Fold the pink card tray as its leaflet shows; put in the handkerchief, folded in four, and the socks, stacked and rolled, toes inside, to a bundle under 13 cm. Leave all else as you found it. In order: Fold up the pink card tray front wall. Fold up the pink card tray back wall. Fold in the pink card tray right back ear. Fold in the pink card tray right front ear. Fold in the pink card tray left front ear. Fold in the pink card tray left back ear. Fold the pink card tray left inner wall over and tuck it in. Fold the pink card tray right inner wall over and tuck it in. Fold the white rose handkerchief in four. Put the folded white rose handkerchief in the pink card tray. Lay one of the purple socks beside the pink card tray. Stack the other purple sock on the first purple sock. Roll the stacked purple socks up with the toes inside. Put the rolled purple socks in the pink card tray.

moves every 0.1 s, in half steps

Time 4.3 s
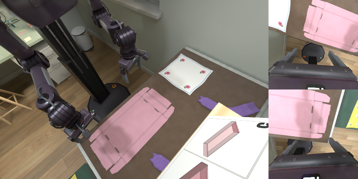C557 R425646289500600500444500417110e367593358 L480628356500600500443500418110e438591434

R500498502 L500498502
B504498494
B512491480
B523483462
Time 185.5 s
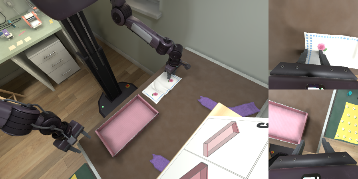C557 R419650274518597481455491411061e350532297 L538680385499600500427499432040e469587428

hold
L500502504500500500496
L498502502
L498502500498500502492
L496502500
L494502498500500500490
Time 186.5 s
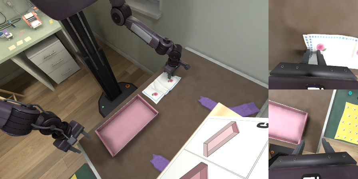C557 R419651274518597481455491411061e350532297 L538680384499600499427498431024e469587428

L494502498
L494502500500500500496
L494502498
L492502498498500502495
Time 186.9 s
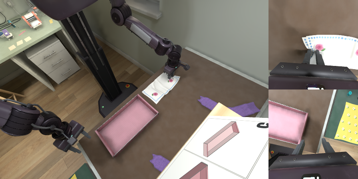C557 R419650274518597481455491411061e350532297 L537680383499600499428499431017e468587428

L492502498
L494502500500502502494
L494502500500502502494
L494502498
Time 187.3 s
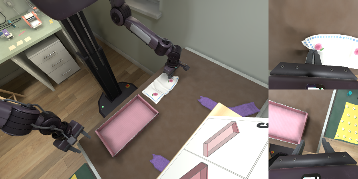C557 R418650274518597481455491411061e350532297 L536680383499600499427498431004e468587428

L494502498
L494502498
hold
hold
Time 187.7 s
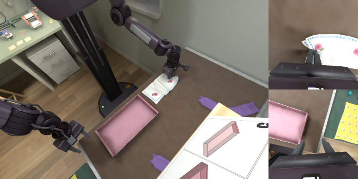C557 R419650274518597481455491411061e350532297 L536680382498600499427498431004e468587427

hold
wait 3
Le510502514
L498502502e517502527
Le519502527
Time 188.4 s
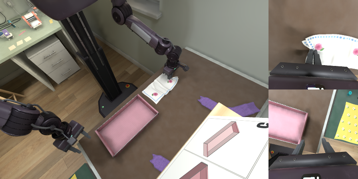C557 R418650274518597481455491411061e350532297 L535680382498600499427498432004e469588431

Le521500525
Le523500525
Le525498523
L500502502498500500495e527498521
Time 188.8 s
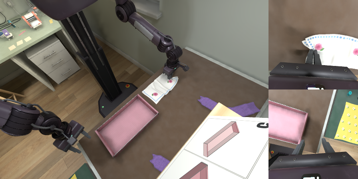C557 R419650274518597481455491411061e350532297 L535680382498600499427498432004e474588436

Le531496519
Le533496517
Le536494513
Le538492513
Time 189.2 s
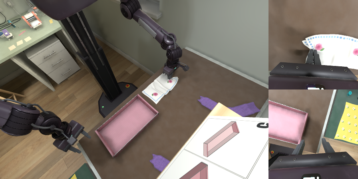C557 R419650274518597481455491411061e350532297 L535681382499600498427498432002e481587441

Le542490511
Le542490511
Le544488509
L500500500e546486508
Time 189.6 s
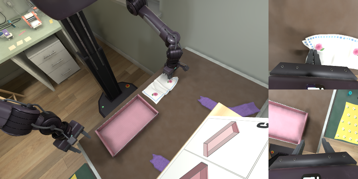C557 R419650274518597481455491411061e350532297 L535681382499600498427498431002e489584444

Le546484504
Le546482504
Le546482502
Le546480500
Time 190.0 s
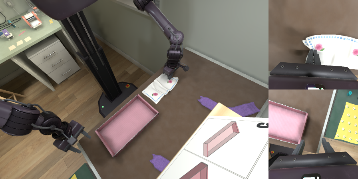C557 R419651274518597481455491411061e350532297 L535681382498600498427498432002e499581446

Le544478495
Le544476493
L500500502e542476491
Le540476489
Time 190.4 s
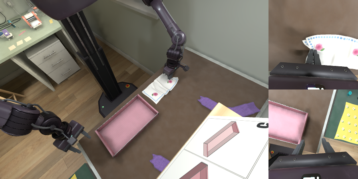C557 R419650274518597481455491411061e350532297 L535681382498600498427498431002e509575446

L500500500e538476487
Le537476485
Le533476485
L498490500498500502500e526478493
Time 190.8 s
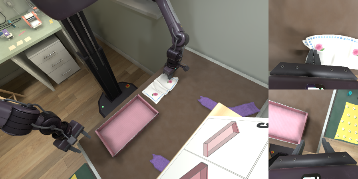C557 R419650274518597481455491411061e350532297 L535680382498600498427498431002e517570444

L498472500496500504500e518482509
L496460500492500508500
L496454498492500510500
L494452496492500510500
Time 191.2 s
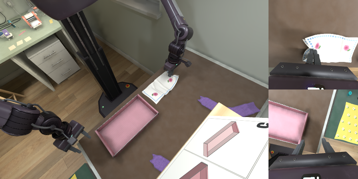C557 R419650274518597481455491411061e350532297 L535672381492599493428490432002e520566448

L492450494490500510500
L490448494490500512500
L488446490488500512500
L484444485488502514500
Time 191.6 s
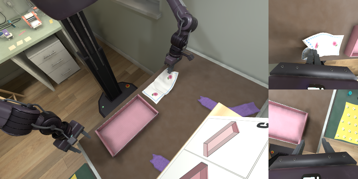C557 R419650274518597481455491411061e350532297 L532660379484598485429478433002e522563454

L483444483488502514500
L483442481488500514500
L479440479487500516500
L479438477485500516500
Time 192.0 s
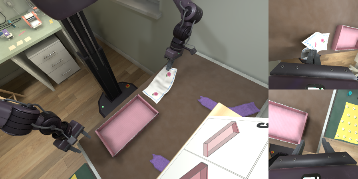C557 R419650274518597481455491411061e350532297 L529648375475594477432466436002e523560457

L477438475486500514500
L475438475488500514500
L477438473488500514500
L475438471486500514500
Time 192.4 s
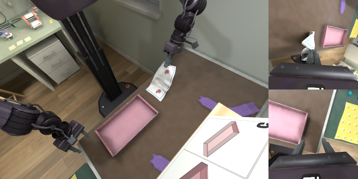C557 R419650274518597481455491411061e350532297 L523633368464587466437451440002e524558459

L471440469485500516500
L471444467488500514500
L469448465488500514500e506500488
L465450463488500512500e506500486
